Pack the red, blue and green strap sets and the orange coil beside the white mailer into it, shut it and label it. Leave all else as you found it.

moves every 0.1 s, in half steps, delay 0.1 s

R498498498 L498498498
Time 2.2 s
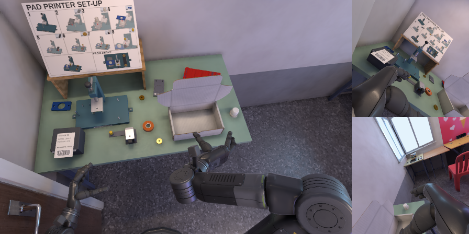C562 R549666324500548588600499501096t515488623i521606624m504606625r487607622l472604602e587608265 L444715297573527563565499424096t515512623i521394624m504394625r487393622l472396602e439750186

L500506496498498508500e490500494
L502516492494494524500e474498486
L502520490492492532500e460494482
L500520488490490536500e450490484
L498520488490490536500e448486486
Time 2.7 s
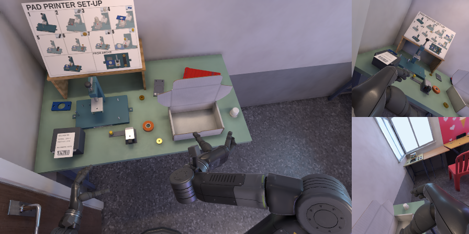C562 R549666324500548588600499501096t515488623i521606624m504606625r487607622l472604602e587608265 L444719295564542564568507427096t515512623i521394624m504394625r487393622l472396602e434750184

L498520488490490536500e466490494
L498518490490492536500e490496500
L498518490490492536500e502500504
L498516490490492536500e504502504
L498518488490492536500e504502504
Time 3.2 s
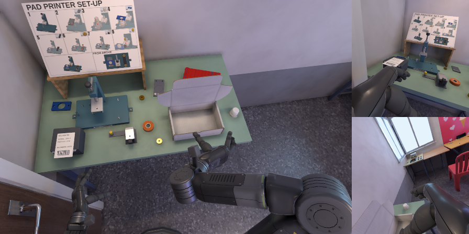C562 R549666324500548588600499501096t515488623i521606624m504606625r487607622l472604602e587608265 L443725293540566564569524432096t515512623i521394624m504394625r487393622l472396602e428748183

L498518488490492536500e506502506
L500518490490490536500e506502506
L500516490490492534500e496496508
L498516490492492532500e490494506
L498512492494494524500e492496504
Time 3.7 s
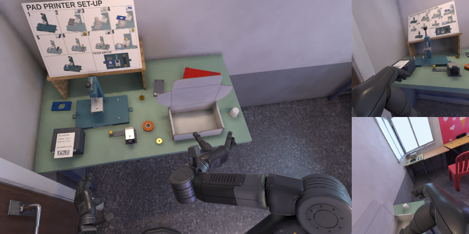C562 R549666324500548588600499501096t515488623i521606624m504606625r487607622l472604602e587608265 L442731290511580559564540434096t515512623i521394624m504394625r487393622l472396602e429748184

hold
hold
L498500500
L498500500500500500500 B501496500
B503484499
